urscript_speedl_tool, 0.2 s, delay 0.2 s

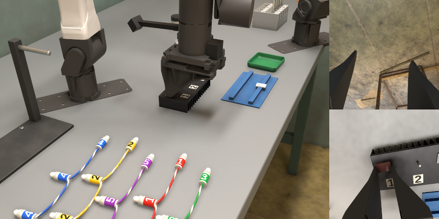R -2 350 645, -4 100 0, 45 2 89, 19. L 493 260 635, -1 100 -6, 89 3 46, 75. Camera 387, -2 52 85, 100 4 0

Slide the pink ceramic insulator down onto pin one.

speedl(in_tool([0.002, -0.014, 0.000, 0.06, 0.01, 0.00]), a=5) # right
rq_move(139) # right
speedl(in_tool([0.000, 0.000, 0.000, 0.00, 0.00, 0.00]), a=5) # left
rq_move(0) # left
